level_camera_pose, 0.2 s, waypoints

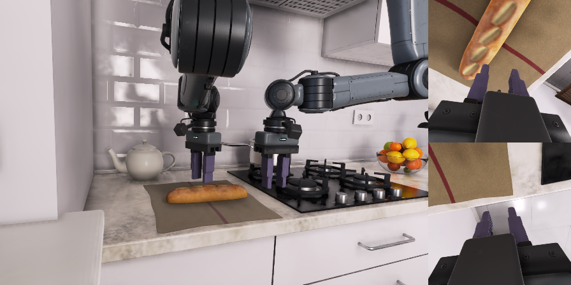R 152 164 621, 0 100 0, 94 0 35, 30. L -27 175 696, 0 100 0, 68 0 -74, 37. Base. Camera 261, 0 12 99, 100 -4 0
R538541405500600500594500535030 L493544424500600500568500426037 B500500500

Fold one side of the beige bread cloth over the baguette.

R537545405 L491545414500600500588500452030
